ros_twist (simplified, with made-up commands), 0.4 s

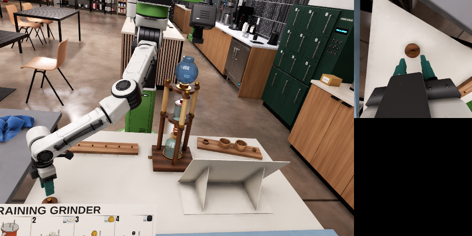R 763 -366 89, 0 0 -100, -82 -58 0, 40. Base. Camera 1490 -78 818, -86 20 -47, 15 98 15

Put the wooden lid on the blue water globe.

twist: {linear: {x: 0.001, y: 0.000, z: -0.025}, angular: {x: 0.00, y: 0.00, z: 0.00}}
gripper: {position: 0.041}
cmd_vel: {linear: {x: 0.000, y: 0.000}, angular: {z: 0.000}}
